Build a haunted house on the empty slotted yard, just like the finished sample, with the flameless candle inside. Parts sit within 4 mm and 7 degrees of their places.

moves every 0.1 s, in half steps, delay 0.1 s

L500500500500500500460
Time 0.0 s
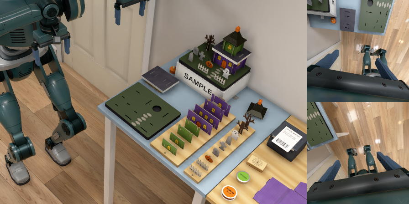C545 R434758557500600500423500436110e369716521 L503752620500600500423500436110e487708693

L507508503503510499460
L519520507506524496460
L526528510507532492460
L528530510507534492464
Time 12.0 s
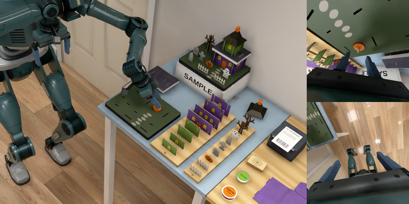C545 R434758557500600500423500436110e369716521 L538816568556583502493502600048e510778642

L487462517490466515500
L487464519491466514500
L485466518491466514500e507474503
L482468519490466515500e511462511
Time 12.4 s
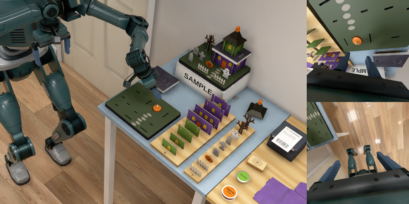C545 R434758557500600500423500436110e369716521 L535807571546588508469508595048e511776640

L483468522490468515500e511460515
L483468522491468514500e511458517
L483468523491466514500e509462521
L481468523488466515500e508466520
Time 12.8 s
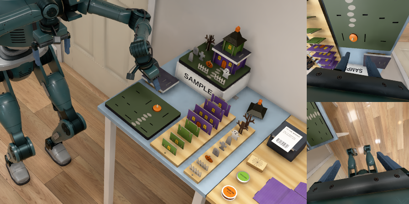C545 R434758557500600500423500436110e369716521 L531800576534593511445510583048e513767643

L482470521488468515500e507464526
L482470521490468515500e506462524
L482468521490466515500e505460526
Re498500499 L482468521490466515500e504460529
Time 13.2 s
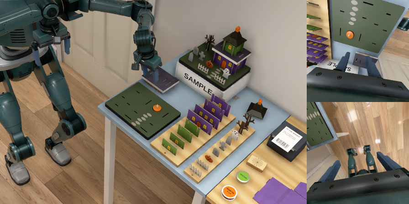C545 R434758557500600500423500436110e369716521 L527793581521597509425510565048e515759648

L482468521490468515500e501464530
L480468520490468515500e500468534
L482468521491468514500e500480530
L482468519491468514500e500494530
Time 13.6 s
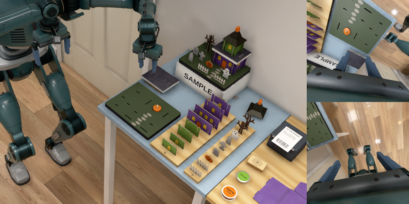C545 R434758557500600500423500436110e369716521 L523786585508600505410505544048e515751655

L486476514491476512500e499494519
L493490506496488505500
hold
hold
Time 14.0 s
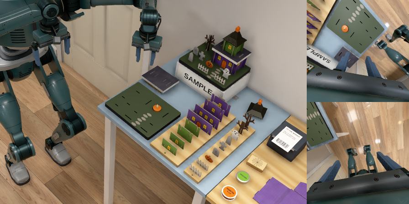C545 R434758557500600500423500436110e369716521 L520781588500600500404500527048e515750660

hold
hold
B501498503
B502496507
L500500500 B503494510
